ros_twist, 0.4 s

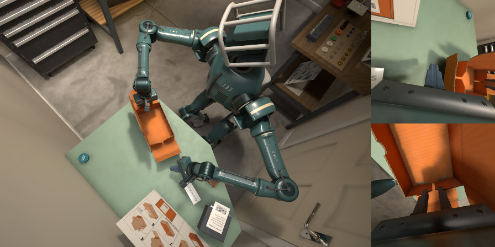R 455 -109 75, 1 0 -100, 100 -2 1, 25. L 469 259 75, 55 -39 -74, -3 -89 45, 0. Base. Camera 517 336 981, -22 -27 -94, -90 43 8

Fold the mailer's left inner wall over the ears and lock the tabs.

right_twist: {linear: {x: 0.000, y: 0.000, z: 0.000}, angular: {x: 0.00, y: 0.00, z: 0.00}}
right_gripper: {position: 0.026}
left_twist: {linear: {x: 0.000, y: -0.081, z: -0.040}, angular: {x: -0.10, y: 0.01, z: 0.00}}
left_gripper: {position: 0.041}
cmd_vel: {linear: {x: 0.000, y: 0.000}, angular: {z: 0.000}}
